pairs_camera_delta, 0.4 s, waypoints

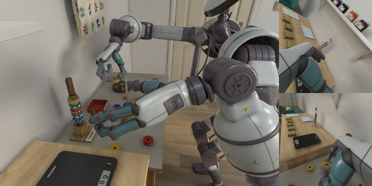R -112 -58 766, 28 95 14, -81 31 -49, 22, tips 24 29 134, 25 86 136, 9 56 79. L -54 21 417, -78 0 63, 50 -60 62, 119, tips 21 14 152, 30 -130 154, 6 -130 154. Camera 605, -2 -86 -50

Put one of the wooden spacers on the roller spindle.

R: position x=+47 y=-18 z=+37 rotation rx=+0.6 ry=+4.0 rz=+2.1 grip=-16 thumb thumb_x=+0 thumb_y=+7 thumb_z=-2 index index_x=+1 index_y=-8 index_z=-3 middle middle_x=+0 middle_y=-1 middle_z=+1 | L: position x=+0 y=+0 z=+0 rotation rx=+0.0 ry=-0.1 rz=+0.0 index index_x=+0 index_y=+0 index_z=+0 middle middle_x=+0 middle_y=+0 middle_z=+0
